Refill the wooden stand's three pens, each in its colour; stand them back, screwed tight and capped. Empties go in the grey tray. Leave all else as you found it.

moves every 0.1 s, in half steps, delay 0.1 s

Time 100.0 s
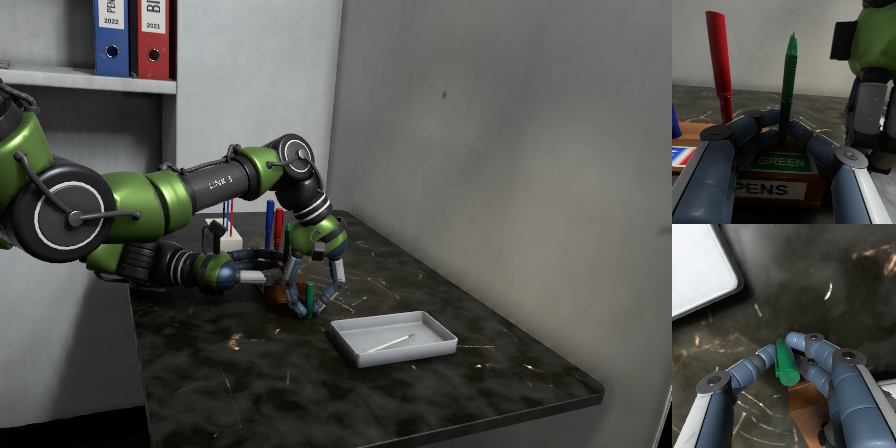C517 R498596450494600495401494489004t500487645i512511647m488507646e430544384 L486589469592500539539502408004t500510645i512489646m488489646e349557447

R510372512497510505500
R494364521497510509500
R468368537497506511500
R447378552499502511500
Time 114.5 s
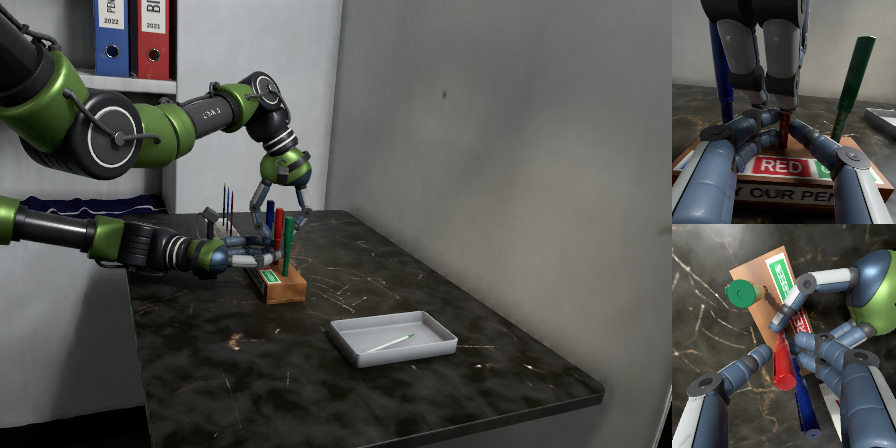C517 R481577484494600495401493490022t500480646i512519647m488520646e429528407 L480587482592500539539500408007t500513646i512488647m488488647e348557443

L499516498
L497514499
L497510499500500500500
hold
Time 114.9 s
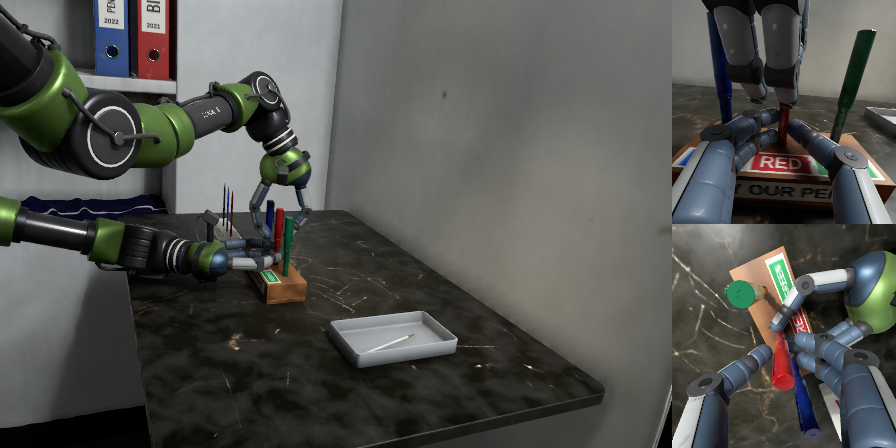C517 R481577484494600495401493490022t500480646i512519647m488520646e429528407 L480588481592500539539500408006t500511646i512488647m488488647e349557443

hold
R499498498
hold
R499498498
R500498500
R503498501501500502500t500505500i500495500m500496500
hold
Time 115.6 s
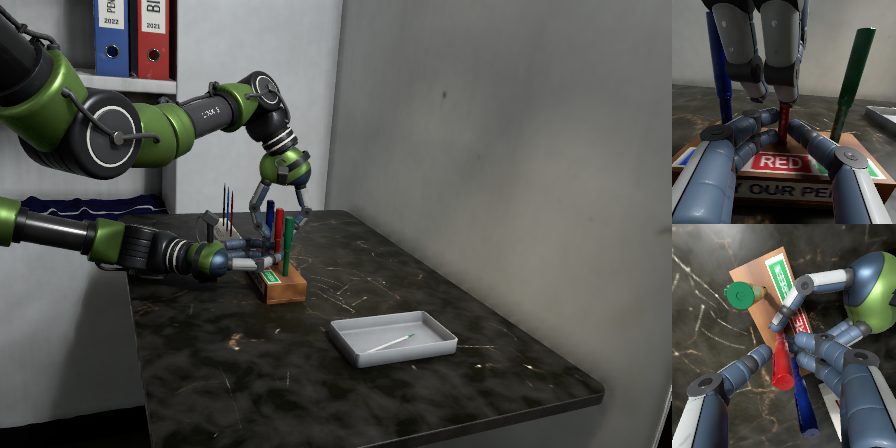C517 R481577483494600495401493490022t500480646i512519647m488520646e429528407 L480588481592499539539501408006t500511646i512488647m488488647e349557443

Rt500505500i500495500m500496500
Rt500505500i500494500m500496500
Rt500505500i500495500m500496500
Rt500505500i500494500m500496500
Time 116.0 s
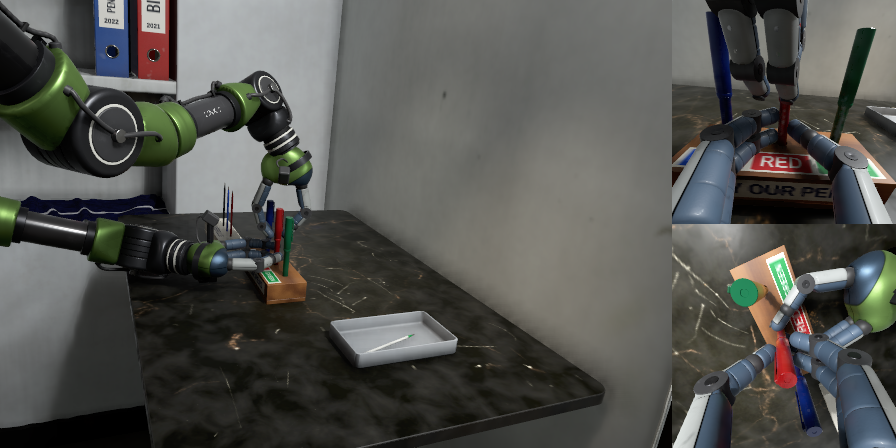C517 R482577484493600495401492490011t500486646i512513647m488515646e429527408 L480588481592500539539501408006t500511646i512488647m488488647e349557443

Rt500500499i500499499m500495500
Rt500499499i500499499m500495500
Rm500495500
Rm500495500
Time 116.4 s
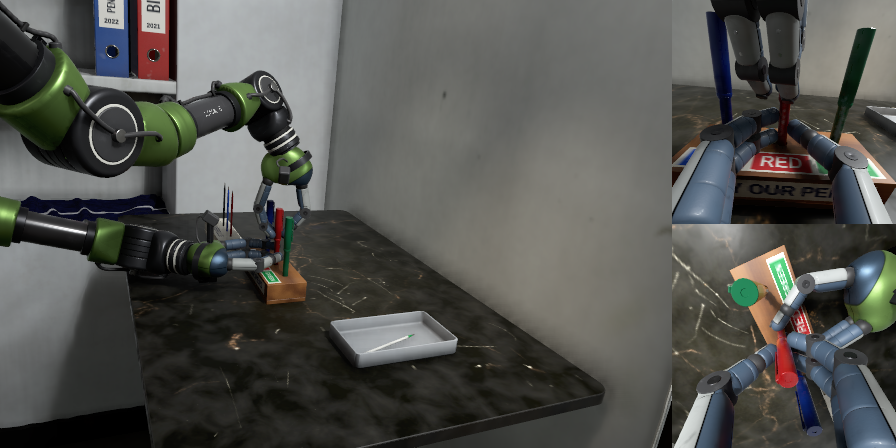C517 R482577484493600496401492490007t500486646i512512647m488510647e429527408 L480588481592500539539501408006t500511646i512488647m488488647e349557443

Rm500500499
Rt500504499i500496499m500499499
Rm500499499
hold
